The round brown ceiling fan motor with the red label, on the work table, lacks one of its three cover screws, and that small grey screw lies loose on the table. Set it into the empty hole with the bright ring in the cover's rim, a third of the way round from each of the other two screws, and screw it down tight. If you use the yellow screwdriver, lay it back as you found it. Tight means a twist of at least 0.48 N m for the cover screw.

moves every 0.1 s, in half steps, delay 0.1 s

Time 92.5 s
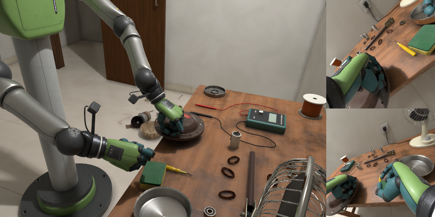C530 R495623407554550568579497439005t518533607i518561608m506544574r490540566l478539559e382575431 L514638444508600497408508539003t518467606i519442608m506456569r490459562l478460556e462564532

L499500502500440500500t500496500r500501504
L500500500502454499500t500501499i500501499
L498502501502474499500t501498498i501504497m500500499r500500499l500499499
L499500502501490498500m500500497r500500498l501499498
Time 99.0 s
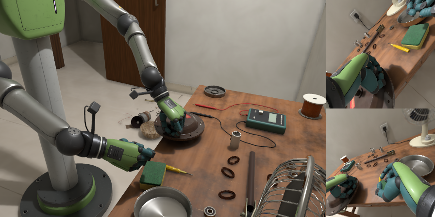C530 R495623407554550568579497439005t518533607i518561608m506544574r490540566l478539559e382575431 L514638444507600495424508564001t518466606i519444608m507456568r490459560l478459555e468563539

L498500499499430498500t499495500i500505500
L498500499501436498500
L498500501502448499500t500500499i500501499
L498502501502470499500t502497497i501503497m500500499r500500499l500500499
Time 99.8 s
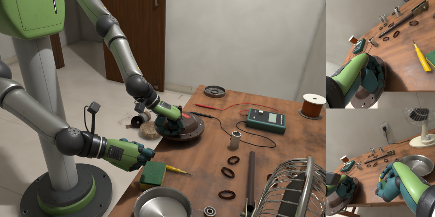C530 R495623407554550568579497439005t518533607i518561608m506544574r490540566l478539559e382575431 L514638444509600500401509505000t518465606i519445608m506457571r490460563l478460557e452560519

L502500499500542500500t501494498i501506497r500499498l501499498e560518570
L502500501500552500500
L502502499500562500500t501493497i502507496m500499498r500499498l500499498
L502502499500572500500t501492496i502508495m500499498r500499498
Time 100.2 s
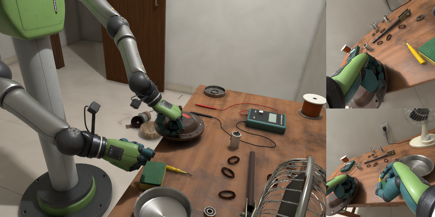C530 R495623407554550568579497439005t518533607i518561608m506544574r490540566l478539559e382575431 L514638444509600498405509531000t518465606i519446608m506457569r490459561l479460555e461563530

L500502500500574500500
L499502498500572500500m500500498r500500498l500500499
L499500498500546500500t500497499i500503498m500501500r500501500
Lt500501500i499500500m500500501r500500501l500500501
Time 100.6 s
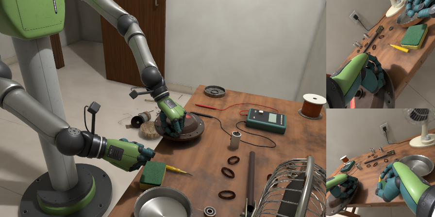C530 R495623407554550568579497439005t518533607i518561608m506544574r490540566l478539559e382575431 L514638444506600494434509575000t518464606i521445608m506456567r490458559l479459554e469563541

L498502501500478500500t500502500i500499500e496500495
L499502502500446500500t500503500i500498500e486504481
L501500502500432500500t500504500i500497500
L500500500500426500500t500501501i499498500m500501507r500501506l501502505
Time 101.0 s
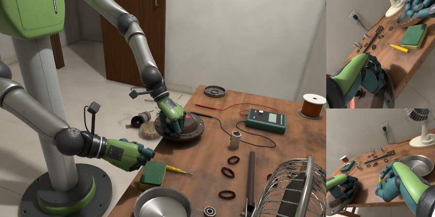C530 R495623407554550568579497439005t518533607i518561608m506544574r490540566l478539559e382575431 L514638444507600495425508566001t518466606i520444608m506456567r490458560l478459555e468563540

L500500500499428498500t499495500i498501499
L498500501499436498500t499495500i498501500
L498500501500444500500t500495499l500500501
L500498500502466499500t500499499i500502499
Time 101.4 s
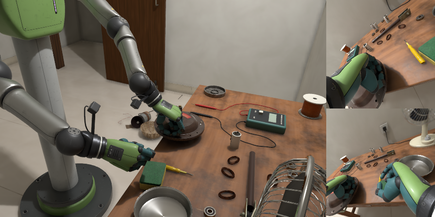C530 R495623407554550568579497439005t518533607i518561608m506544574r490540566l478539559e382575431 L514638444508600498402509520000t517464607i519443608m506457574r490459566l479461559e458563526

Lt501497498i501504498m500500498r500500498l500500498
L502500501502496499500t501498498m500500497r500500497
L502500501500500500500t501497498i501504498l500500498
L502500499500520500500m500500498r500500498l500499498
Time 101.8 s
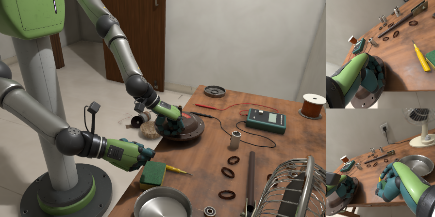C530 R495623407554550568579497439005t518533607i518561608m506544574r490540566l478539559e382575431 L514638444509600500400509505000t517464606i519445608m506457572r490459564l479461558e451559517

L502500499500540500500m500500498
L502500501500550500500t500496498r499500498e559518574
L502500499500560500500e554508570
L502500499500570500500e549502567
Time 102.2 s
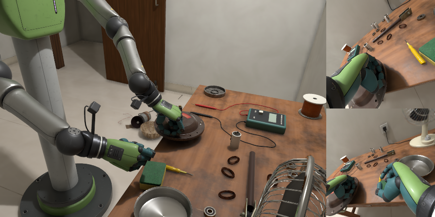C530 R495623407554550568579497439005t518533607i518561608m506544574r490540566l478539559e382575431 L514638444509600498405509529000t518464606i519445607m506457570r490459562l479460556e460563529

L502500499500574500500e541496555
L500500500500572500500i500503499
L500498500498552501500t500498499i500501499
L502498499498524501500t500501500i500501500
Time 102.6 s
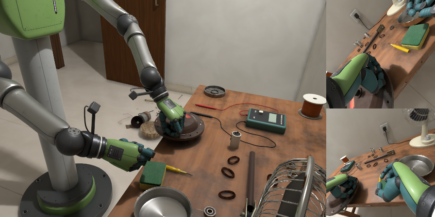C530 R495623407554550568579497439005t518533607i518561608m506544574r490540566l478539559e382575431 L514638444506600495432508573000t518464606i519444608m506457570r490460562l478460556e469562540

L500500500500486500500t500502500i500499500
L501500502500452500500t499503500i500498500
L498500501498432501500t500503500i500497500
L498500501498424501500t500504500i500494500m500500501r500500501
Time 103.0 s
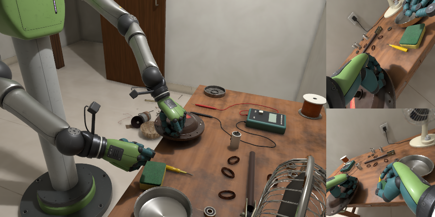C530 R495623407554550568579497439005t518533607i518561608m506544574r490540566l478539559e382575431 L514638444507600495428508568000t518466606i519444608m506457570r490460562l478460556e468563540

L498500501500428500500t500502500i499495500m500500502r500500502l500500502
L498500501502436499500i499496500m500500503
L498500499502442499500m500500503r500500502
L496500499502462499500r500500502l501500501
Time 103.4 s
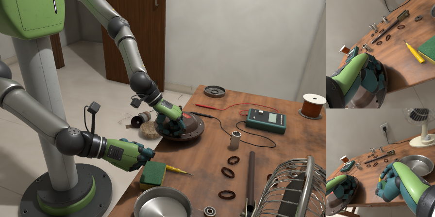C530 R495623407554550568579497439005t518533607i518561608m506544574r490540566l478539559e382575431 L514638444508600498403509522006t518469606i518438608m506457572r490460563l478460558e459563528

hold
Lm500499501r500500502l501500501
Ll500501501
hold
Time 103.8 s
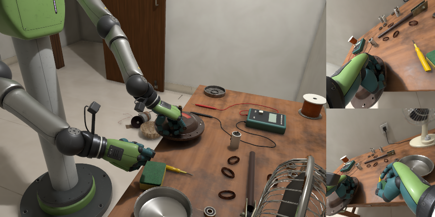C530 R495623407554550568579497439005t518533607i518561608m506544574r490540566l478539559e382575431 L514638444509600500401509506007t518469606i518437608m506457573r490460565l479460559e452560519

hold
L502502501t499495500i500505500
L502502499498498501500
Li501505500
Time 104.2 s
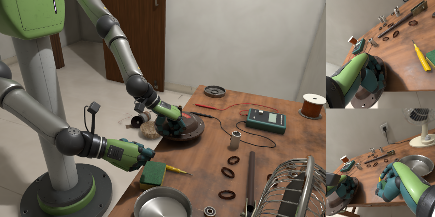C530 R495623407554550568579497439005t518533607i518561608m506544574r490540566l478539559e382575431 L514638444509600500401509506004t517466606i518439608m506456574r490460566l478461560e452560519

Lt501503500i501505500
L502500501500518500500t501503500i501505500
L502500499500540500500i501505500e560520570
L503500503500550500500i500501500e564512575
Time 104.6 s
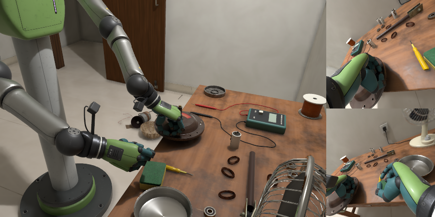C530 R495623407554550568579497439005t518533607i518561608m506544574r490540566l478539559e382575431 L514638444509600499401509514002t518468606i519445608m506456574r490460566l478461560e454561521

L500500500500562500500t500496499i500503498m500500499r500500499l501500499e556504571
L499500498500572500500m500500497r500500497l501499498e549502567
L500500500500574500500t500496499e541496555
L499502498501572502500t500497499i501504498m500500498l500500498
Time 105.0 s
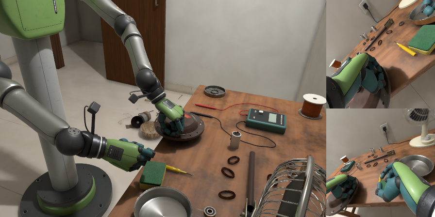C530 R495623407554550568579497439005t518533607i518561608m506544574r490540566l478539559e382575431 L514638444507600495419509558000t518465606i519446608m506456572r490460564l479461558e466563536

L499500498498552501500t500499499i500502499m500501500r500500501l500501500
L500500500498522501500t500501500i500501500m500500502l500501501
L499502502500486500500t500502500i500499499
L499502502500454500500t499503500i500498499l500500501
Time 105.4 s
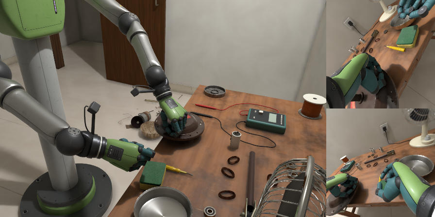C530 R495623407554550568579497439005t518533607i518561608m506544574r490540566l478539559e382575431 L514638444505600493438508578000t518465606i519446608m506456572r490460565l479461558e470561541

L499502502498436501500t500504500i500497499
L498500501498428501500t499504500i499496500
L500500500500428500500t500496501i500504501m500500501r500500501l501500501
L499500498502432499500t500496501i500504501
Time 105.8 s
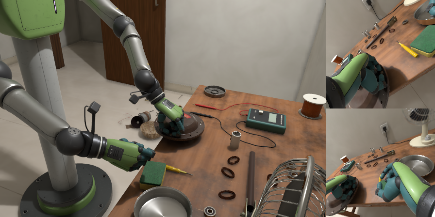C530 R495623407554550568579497439005t518533607i518561608m506544574r490540566l478539559e382575431 L514638444507600496409508541006t518470606i518442607m506456573r490460565l478461559e465564536

L498500499502438499500i500505500
L498498501501462498500t500501499i500501499
L498498501499484498500t501497498i501504498m500500499r500500499l500500499
L498500501500494500500m500500498r500500498l500499498
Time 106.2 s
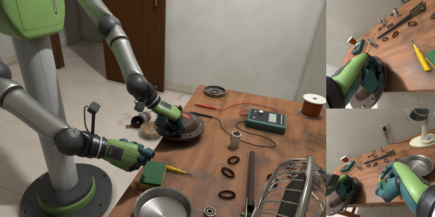C530 R495623407554550568579497439005t518533607i518561608m506544574r490540566l478539559e382575431 L514638444509600499401509506001t517467606i519446608m507456574r490460566l479461559e453560520

Lm500500497r500500497
L499502498502518499500t500496499i501505498m500500497l500499498
L501502498500538500500t500496498i501506497m500500497r500500497l500500498e556518565
L500502500500550500500i501507496m500500497l500500498
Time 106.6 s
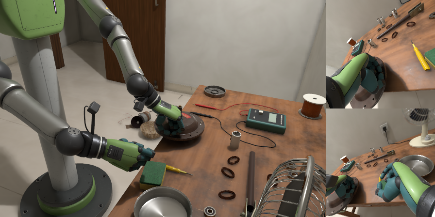C530 R495623407554550568579497439005t518533607i518561608m506544574r490540566l478539559e382575431 L514638444509600499401509514000t518466606i519446608m507456571r490460563l478460557e454561521

L500502500500560500500t501494497m500500497r500499498l500499498
L502502499500570500500r500499498l501499498
L500502500500574500500t501493496i502508495m500500498r500499498
L500502500500574500500l500500499e532488539
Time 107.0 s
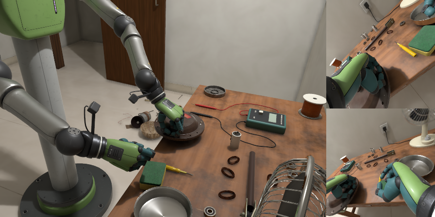C530 R495623407554550568579497439005t518533607i518561608m506544574r490540566l478539559e382575431 L514638444507600495418509557000t518465606i519446608m507456567r490459560l479459554e465563536

L500502500500556500500t500497499i500504498e523486520
L500500500498526501500t500501500i499500500m500500501r500500501l500500501
L499502502500490500500i499499500l500500501
L501502504500456500500t500502500i500498500
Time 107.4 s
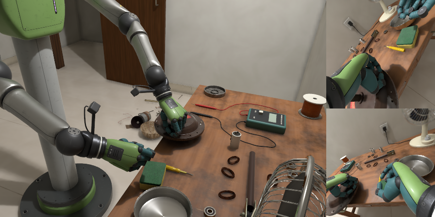C530 R495623407554550568579497439005t518533607i518561608m506544574r490540566l478539559e382575431 L514638443505600493439509579000t518465606i519446608m507456567r490459560l478459554e470561541

L499502502500436500500t500504501i500498500
L498500499500428500500t500504500i499497500
L499500498500428500500t500495500i500501499m499500507r500501506l501502505
L498500501499432498500t500495500i500501500
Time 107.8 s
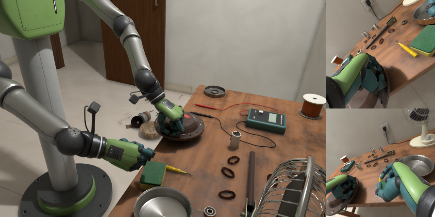C530 R495623407554550568579497439005t518533607i518561608m506544574r490540566l478539559e382575431 L514638444507600496410508542005t518469606i519443608m507456568r490459561l478459555e465564535

L498500501499438498500i500501500
L500498500502458499500t500501499i500501499r500500501l500500501
L500498500502482499500t500499498i500504498m500500499r500500498l500499499
L500500500500494500500m500500497r500500497l500499498
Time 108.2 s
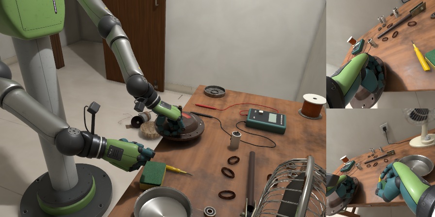C530 R495623407554550568579497439005t518533607i518561608m506544574r490540566l478539559e382575431 L514638444509600499401509506001t517466606i519444608m506456574r490460566l479461560e453560520

Lt501497499i501504499r500500497l500500498
L500500500502516499500t501496499i501504498m500500497r500500498l500500497
L502500499502536499500t501495499i501505498m500500497r500499498e556518563
L502500499500548500500t500494498i501506497r500499498
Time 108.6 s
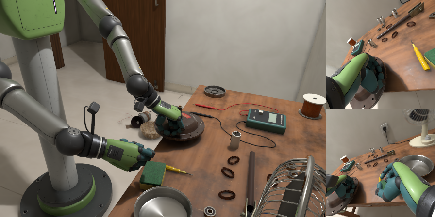C530 R495623407554550568579497439005t518533607i518561608m506544574r490540566l478539559e382575431 L514638444509600499401509513000t518465606i519446608m506456570r490460563l478461556e454561521

L502500499500558500500i501507496m500500498r500499498l501499498
L502502499500570500500t500493497m500500498r500499498
L502502499500574500500t501492496i502508495m500500498r500499498l500499498
L500502500501572502500t501491496i502509495m500500498r499499498e535488540
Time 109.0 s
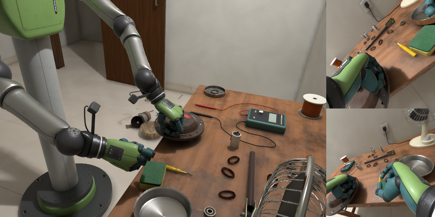C530 R495623407554550568579497439005t518533607i518561608m506544574r490540566l478539559e382575431 L514638444507600495422509562000t518465606i519446608m506456567r490458560l479460554e467563538

L500500500498556501500t500496498i500505498m500500499r500500499
L500500500498530501500t500501500i498500500m500500501r500501501l500500501
L500502500500494500500t500502500i499499500
L501502502500458500500t500503500i500498499r500500501
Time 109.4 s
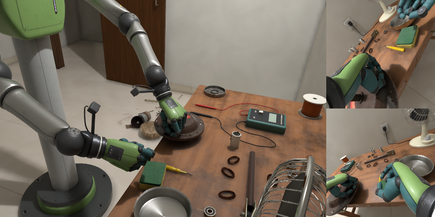C530 R495623407554550568579497439005t518533607i518561608m506544574r490540566l478539559e382575431 L514638444505600493439509579000t518465606i519445609m506456567r490459560l478459554e470562541

L499500502498438501500t499503501i499497500
L498500501498430501500t499503500i499497500
L500500500500426500500t499496500i500505500m500500507r500501506l501502505
L498500499502432499500t500495500i501505500
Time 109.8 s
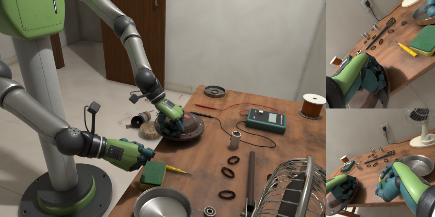C530 R495623407554550568579497439005t518533607i518561608m506544574r490540566l478539559e382575431 L514638444507600496408508537003t517468606i518443608m506456569r490459562l478460556e463564533

L498500499502436499500i501506499
L498500499502456499500t500500499i500502498
L498500501502480499500t502497497i501504497m500500499r500500499l500499499
L498502501500492500500m500500497r500500497l500499498
